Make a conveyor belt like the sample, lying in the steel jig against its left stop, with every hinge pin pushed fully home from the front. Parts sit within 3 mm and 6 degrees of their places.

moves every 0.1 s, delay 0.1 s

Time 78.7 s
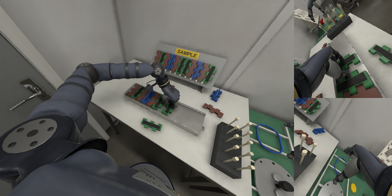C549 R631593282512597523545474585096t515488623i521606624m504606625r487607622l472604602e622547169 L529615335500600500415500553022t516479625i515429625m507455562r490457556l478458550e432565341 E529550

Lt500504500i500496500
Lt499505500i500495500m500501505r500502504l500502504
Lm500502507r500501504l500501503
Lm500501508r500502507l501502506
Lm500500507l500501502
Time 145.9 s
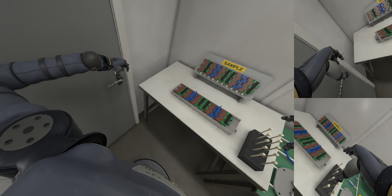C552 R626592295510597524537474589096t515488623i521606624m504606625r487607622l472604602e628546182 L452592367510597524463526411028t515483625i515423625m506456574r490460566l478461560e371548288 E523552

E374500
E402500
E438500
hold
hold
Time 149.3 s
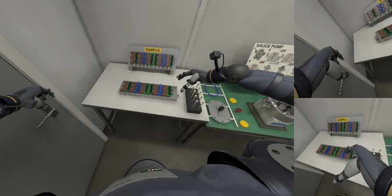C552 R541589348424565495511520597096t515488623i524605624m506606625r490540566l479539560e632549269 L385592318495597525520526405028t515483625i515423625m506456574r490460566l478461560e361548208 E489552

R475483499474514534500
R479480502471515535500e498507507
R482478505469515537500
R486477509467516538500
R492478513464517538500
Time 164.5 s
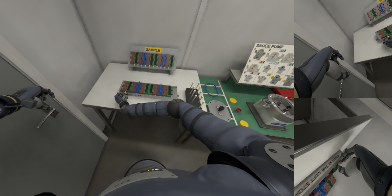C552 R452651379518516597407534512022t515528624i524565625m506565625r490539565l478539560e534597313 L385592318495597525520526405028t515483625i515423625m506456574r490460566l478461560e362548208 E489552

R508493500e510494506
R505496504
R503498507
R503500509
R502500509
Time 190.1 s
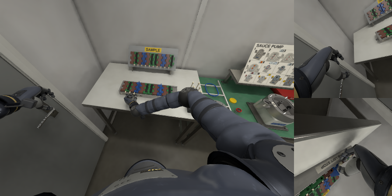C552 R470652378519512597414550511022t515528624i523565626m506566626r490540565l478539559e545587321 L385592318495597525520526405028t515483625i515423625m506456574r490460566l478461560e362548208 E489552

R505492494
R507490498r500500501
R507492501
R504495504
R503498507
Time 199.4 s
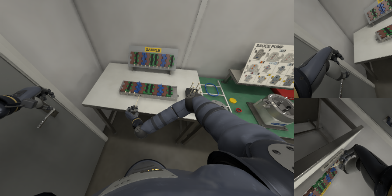C552 R475651348518512598407534513003t515536624i524556626m507553625r490541560l479540554e554593318 L385593318495597525520526405028t515483625i515423625m506456574r490460566l478461560e362548208 E489552

hold
R501500501
hold
hold
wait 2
R502501501504498499500
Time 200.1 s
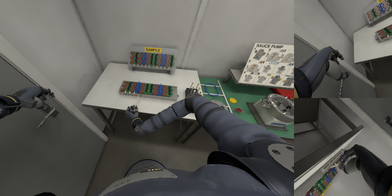C552 R475651349518513598407534512003t515536624i524556626m507553625r490541560l479540554e553593318 L385592318495597525520526405028t515483625i515423625m506456574r490460566l478461560e361548208 E489552

R503503503507497499500
R504503504506497499500
R503501506504497499500
R503500507
R501501507
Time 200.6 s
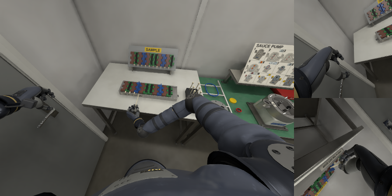C552 R476652351513504599407534511003t515536624i524556626m507553625r490541560l479540554e554594318 L385592318495597525520526405028t515483625i515423625m506456574r490460566l478461560e361548208 E489552

R501500507
R501499507
R501500505
hold
hold
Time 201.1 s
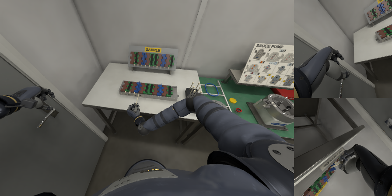C552 R476652354513504599407535511003t515536624i523556626m507553625r490541560l479540554e555593319 L385592318495597525520526405028t515483625i515423625m506456574r490460566l478461560e361548208 E489552

hold
R501500507t501510497i499493498m499496499
R503500516t501515495i499491497m499494498r500501498l500500499e500494504
R505499527l500500498e502492505
R506500534t502515495r500501497e502491505
R507500539t501510497i498493497m500498499l500501498e502491505
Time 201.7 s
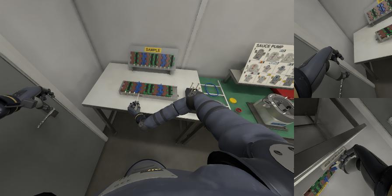C552 R477652361513504599407535511001t515538624i525556626m506551625r490542559l479541554e555591320 L385592318495597525520526405028t515483625i515423625m506456574r490460566l478461560e362548208 E489552

R507500537r499501498e501492505
R505499529t502511497i497492497
R503499520t501508498i498494498m500499499
R502500510t500503499i500498499m500500499r501500500
R501500503t500499500i501500500m500501500
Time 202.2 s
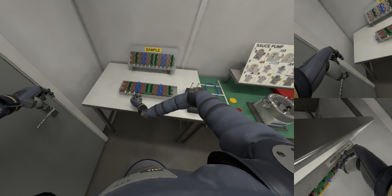C552 R480652378513504599407535511002t515537625i524556626m506552625r490543556l478542552e556587322 L385592318495597525519526405028t515483625i515423625m506456574r490460566l478461560e362548207 E489552

Rt500498500i500502500m500502500
Rt500497500i500503500m500503500
Rt500496500i500504500m500505500
Rt500492499i500509499m500514500r499499502l500499501
Rt500494500i499507500m500515500r500497504l500498505
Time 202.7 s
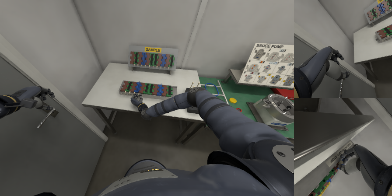C552 R480652378513504599407535511008t515534625i525560626m506555625r491543557l478542552e556587322 L385592318495597525520526405028t515483625i515423625m506456574r490460566l478461560e362548208 E489552

Ri499504500m500509500r500498506l500499504
Rm500501500r500499504l500499503
Rl500500502
R499500496r500500502
R499499492r500500502l501500502
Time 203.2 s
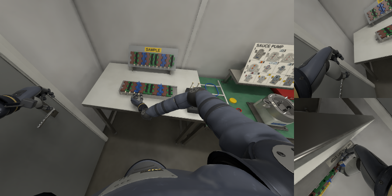C552 R480652378513504599407535511023t515528625i524566625m506566625r490541562l478540556e556587322 L385592318495597525520526405028t515483625i515423625m506456574r490460566l478461560e362548208 E489552

R500498490
R503497491r500500502l500500502
R506494494
R508492497l500500501
R507494501
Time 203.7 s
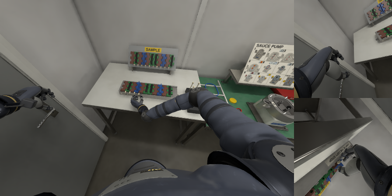C552 R482650374513504599407535511022t515528625i524566625m506566625r490540565l478540559e559586322 L385592318495597525520526405028t515483625i515423625m506456574r490460566l478461560e362548208 E489552

R505496504
R503498507
R502500509e498496502
R502500508
R502500506
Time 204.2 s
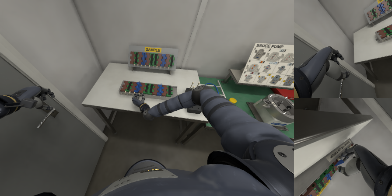C552 R483648377513504599407535511022t515528625i524566625m506566625r490540566l479540559e560585323 L385592318495597525520526405028t515483625i515423625m506456574r490460566l478461560e361548208 E489552

R503500505
hold
hold
hold
R501499501
R500499498500502500500
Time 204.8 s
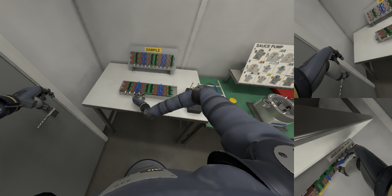C552 R484649377512504599407534510022t515528625i524565625m506566625r490540566l479540559e560584323 L385592318495597526520526405028t515483625i515423625m506456574r490460566l478461560e362548208 E489552

R501496494495506501500
R503491491489510502500
R508486490484515503500
R513484491480519505500
R519483493477521507500e512482505
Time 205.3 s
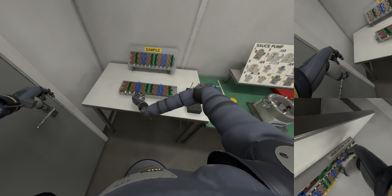C552 R486646374526519595408534518022t515528625i524566625m506566625r490540566l479540559e561582324 L385592318495597525520526405028t515483625i515423625m506456574r490460566l478461560e362548207 E489552

R525483495476522510500e517480505
R531482497476523512500
R536482499477523514500
R541481501479523516500
R545482501480523517500
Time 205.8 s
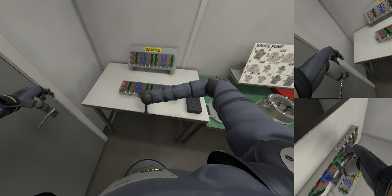C552 R501638370550561561414530541022t515528625i524566625m506566625r490540566l479540559e573573325 L385592318495597525519526405028t515483625i515423625m506456574r490460566l478461560e362548207 E489552

R550482502481523519500
R555482504483523521500e552483477
R560483505485523521500
R563483504487522522500
R566485503490521522500
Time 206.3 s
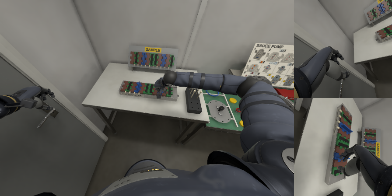C552 R528630370538591515428519566022t515528625i524566625m506566625r490540566l479540559e600565314 L385592318495597525519526405028t515483625i515423625m506456574r490460566l478461560e362548207 E489552

R567486504492520521500
R567489504494518520500
R566490504496517519500
R563494503497515517500
R558498502498512514500
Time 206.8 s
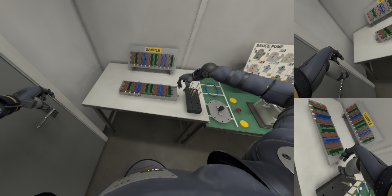C552 R562623372501600495451505587022t515528625i524566625m506566625r490540566l479540559e622559291 L385592318495597525519526405028t515483625i515423625m506456574r490460566l478461560e361548208 E489552

R546502501499508509500
R533504500500505505500
R518505499500503503500
R509504499
hold
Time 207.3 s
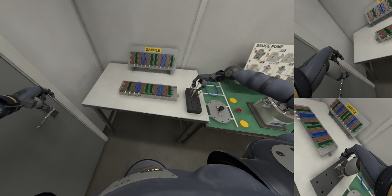C552 R583624372484599494463500593022t515528625i524566625m506566625r490540566l479540559e628556281 L385592318495597525520526405028t515483625i515423625m506456574r490460566l478461560e361548208 E489552

R501501500
hold
hold
R499500500
hold
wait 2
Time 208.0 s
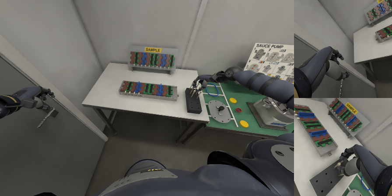C552 R584624372484599494463500593022t515528625i524566625m506566625r490540566l479540559e628556281 L385592318495597525520526405028t515483625i515423625m506456574r490460566l478461560e361548208 E489552

R499506501
R498512501499499500500
R499514500
R500512500500500500500
R500508500
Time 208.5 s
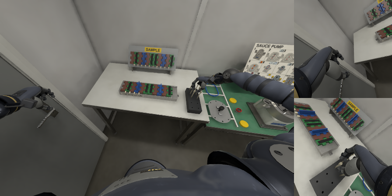C552 R584629372484598493462501593022t515528625i524566625m506566625r490540566l479540559e627558282 L385592318495597525519526405028t515483625i515423625m506456574r490460566l478461560e361548207 E489552

R500504500t500505500i500496500m500497501
Ri500495500m500496501
Rt500505500i500495500m500495500
Rt500505500i500494500m500494500
Rt500505500i500494500m500494500
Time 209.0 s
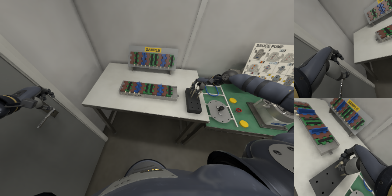C552 R584631372484598493463500593013t515533625i524561626m506561626r490540566l479540559e627559283 L385592318495597525520526405028t515483625i515423625m506456574r490460566l478461560e361548208 E489552

Rt500505500i500494500m500495500
Rt500505500i500494500m500494500
Rt500502499i499498499m500498499
Rt501506497i499497498m500497498r500500499l500500499
Rt501507497r500500497l500500498
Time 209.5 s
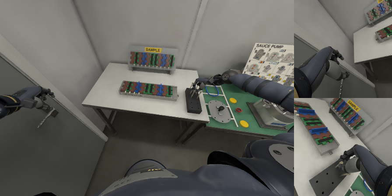C552 R584630372484598493463500593005t515536625i524555626m506556626r490540566l479540559e627559283 L385592318495597525520526405028t515483625i515423625m506456574r490460566l478461560e361548208 E489552

Ri499498499m500498499
R500494500t500506499r500500497l501500498
R500487499r499500497l501501498
R500476500
R499470500r500501498l500501498
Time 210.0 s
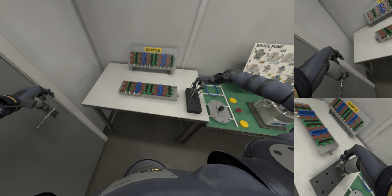C552 R584627372484598493463500593004t515537625i524556625m506556626r490540561l479540556e627558282 L385592318495597525520526405028t515483625i515423625m506456574r490460566l478461560e361548207 E489552

R496472499500498498500
R489478499500496495500e500492503
R475486497500491490500e496496510
R462492495502485484500
R452497490504481479500
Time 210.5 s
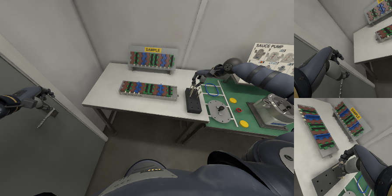C552 R577615371496600493454504589004t515537625i524556625m506557626r490541560l479541554e627554283 L385592318495597525520526405028t515483625i515423625m506456574r490460566l478461560e361548208 E489552

R446499486506479476500
R444504481508478476500
R444507478510478477500
R446511475512478477500
R448515473514477478500e473512531
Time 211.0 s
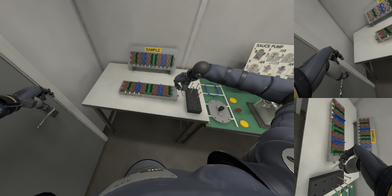C552 R550617362537592515428519567004t515537625i524556625m506557626r490541560l479541554e619558297 L385592318495597525520526405028t515483625i515423625m506456574r490460566l478461560e362548208 E489552

R450518472516477480500
R452520473517478482500
R454524473519478483500
R456526475520477484500e460531521
R456529478521477487500e459532516
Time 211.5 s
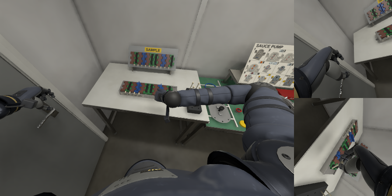C552 R524627349550563559414530541004t515537625i524556625m506557626r490541560l479541554e601570312 L385593318495597525520526405028t515483625i515423625m506456574r490460566l478461560e362548208 E489552

R456531482523478489500e458534511
R454534487524478490500e457535506
R452535492523479492500e457532503
R454533500519482495500e459526501
R458529507514486497500e463520500
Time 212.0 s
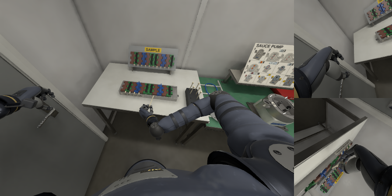C552 R496644343525520595408534517004t515537625i524556625m506557626r490541560l479541554e574590317 L385592318495597525520526405028t515483625i515423625m506456574r490460566l478461560e362548208 E489552

R467522510509491499500e471514499
R477515510505496500500
R487508508
R494504505500499500500
hold
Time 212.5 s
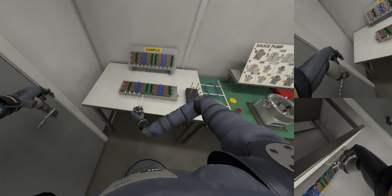C552 R484651347518511598407534513004t515537625i524556625m506557626r490541560l479541554e564595316 L385592318495597525520526405028t515483625i515423625m506456574r490460566l478461560e362548208 E489552

hold
hold
hold
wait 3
R502502505500501500500
R503503510500502500500
